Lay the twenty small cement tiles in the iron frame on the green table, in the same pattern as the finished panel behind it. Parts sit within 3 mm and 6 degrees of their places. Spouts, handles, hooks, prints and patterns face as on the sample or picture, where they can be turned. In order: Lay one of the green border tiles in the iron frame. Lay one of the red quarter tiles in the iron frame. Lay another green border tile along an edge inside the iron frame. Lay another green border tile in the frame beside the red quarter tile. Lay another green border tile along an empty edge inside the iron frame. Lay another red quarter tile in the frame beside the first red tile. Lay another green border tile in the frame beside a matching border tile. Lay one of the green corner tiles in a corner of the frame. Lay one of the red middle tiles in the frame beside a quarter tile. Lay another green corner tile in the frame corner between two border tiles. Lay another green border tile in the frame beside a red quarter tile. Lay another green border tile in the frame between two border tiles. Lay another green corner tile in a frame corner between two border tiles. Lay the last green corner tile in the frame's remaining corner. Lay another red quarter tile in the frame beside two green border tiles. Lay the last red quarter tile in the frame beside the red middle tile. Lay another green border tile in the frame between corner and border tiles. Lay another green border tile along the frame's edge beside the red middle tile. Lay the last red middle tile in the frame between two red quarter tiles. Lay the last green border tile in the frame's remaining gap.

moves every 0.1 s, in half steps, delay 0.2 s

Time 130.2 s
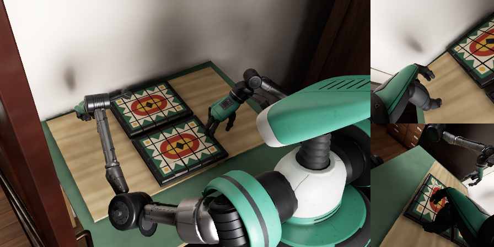C546 R548740471498600500414499449058t515510624i524583626m506583625r490540566l478539559e643724471 L436739469500600500554500416057t515490624i524418625m506417625r490460566l478461559e479720376

R541488531
R520494516
R507498506
hold
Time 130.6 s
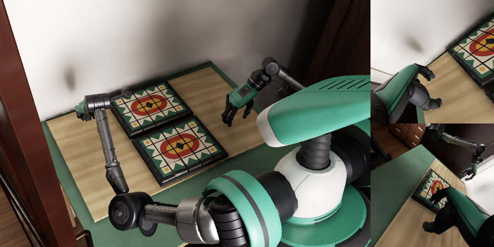C546 R561736481499600500414499449058t515510624i524583626m506583625r490540566l478539559e654720471 L436739469500600500554500416057t515490624i524418625m506417625r490460566l478461559e479720376

hold
hold
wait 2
R494502496
R487504490
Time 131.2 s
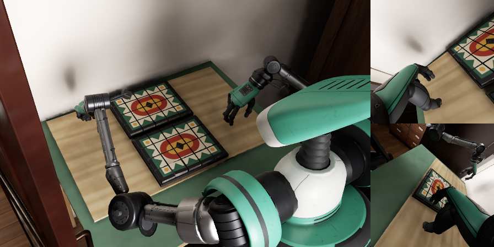C546 R563736482500600500414500449058t515510624i524583626m506583625r490540566l478539559e654720471 L436739469500600500554500416057t515490624i524418625m506417625r490460566l478461559e479720376

R470506476501500497500
R452510462
R436514451503500497500
R429518443503500497500
